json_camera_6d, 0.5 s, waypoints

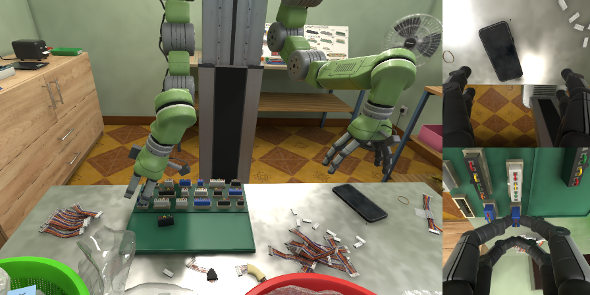R -213 118 626, -47 77 44, 6 52 -85, 5, tips 19 -11 146, 18 11 146, -18 3 146, -18 -6 145. L 364 50 671, -4 86 52, -100 -1 -6, 126, tips 18 74 147, 18 -74 147, -18 -74 147, -18 74 147. Base. Camera 490, 4 -86 -51
{"right": {"position": [-0.213, 0.118, 0.626], "rotation": [0.881, 0.375, 0.287, 0.058, 0.518, -0.853], "gripper": 0.005, "thumb": [0.019, -0.011, 0.146], "index": [0.018, 0.011, 0.146], "middle": [-0.018, 0.003, 0.146], "ring": [-0.018, -0.006, 0.145]}, "left": {"position": [0.364, 0.050, 0.671], "rotation": [0.049, 0.518, -0.854, -0.998, -0.010, -0.063], "gripper": 0.126, "thumb": [0.018, 0.074, 0.147], "index": [0.018, -0.074, 0.147], "middle": [-0.018, -0.074, 0.147], "ring": [-0.018, 0.074, 0.147]}, "base": [0.000, 0.000, 0.000]}

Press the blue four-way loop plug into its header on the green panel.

{"right": {"position": [-0.218, 0.135, 0.638], "rotation": [0.882, 0.375, 0.287, 0.057, 0.518, -0.853], "gripper": 0.000, "thumb": [0.019, 0.017, 0.130], "index": [0.018, -0.027, 0.121], "middle": [-0.018, -0.033, 0.118], "ring": [-0.018, 0.030, 0.120]}, "left": {"position": [0.364, 0.049, 0.672], "rotation": [0.049, 0.519, -0.853, -0.998, -0.010, -0.063], "gripper": 0.126, "thumb": [0.018, 0.074, 0.147], "index": [0.018, -0.074, 0.147], "middle": [-0.018, -0.074, 0.147], "ring": [-0.018, 0.074, 0.147]}, "base": [0.000, 0.000, 0.000]}
